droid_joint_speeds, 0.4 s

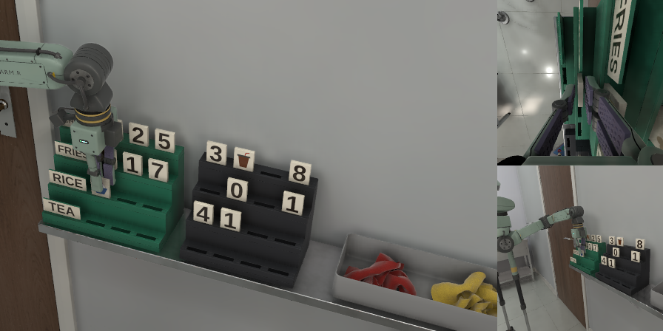R joints -73 107 82 100 -106 -94 8, 694 185 882, 2 4 -100, 59 81 5, 15. Torso joints 556. Camera 553 -966 1782, 29 75 -60, 95 -32 6

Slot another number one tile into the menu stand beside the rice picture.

[0.00, 0.02, -0.02, -0.02, -0.02, -0.02, 0.01, 0.87, 0.000]
